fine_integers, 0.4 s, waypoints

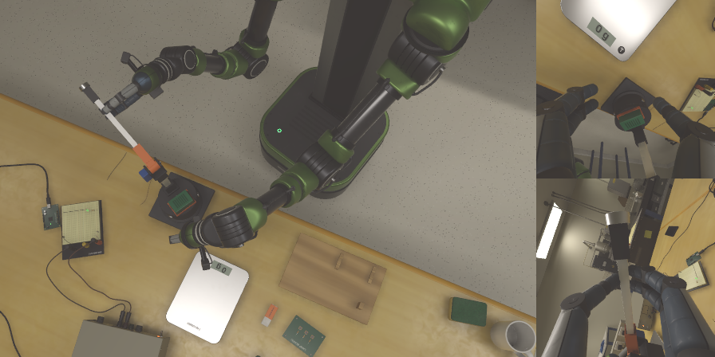R 655 -281 1113, 99 -16 -1, -8 -41 -91, 8, tips 0 -14 145, 12 11 146, -12 11 146. L 745 47 929, 3 -21 -98, 75 -64 16, 75, tips 0 47 145, 12 -46 147, -12 -46 147. Base. Camera 781 318 2130, -22 -18 -96, -63 78 0
65525,-28053,111316,-14752,11290,-16210,764,0,-1398,14468,1152,1073,14594,-1151,1080,14595,74498,4732,92928,26717,12164,-908,7544,0,4696,14498,1151,-4559,14662,-1151,-4559,14652,0,0,0

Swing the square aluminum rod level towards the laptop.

71749,-29493,107570,-14212,9872,-12315,0,0,-278,14031,1151,275,14298,-1151,276,14296,74510,4741,92910,26710,12162,-919,7609,0,4723,14497,1151,-4544,14660,-1151,-4544,14651,5,-1,1
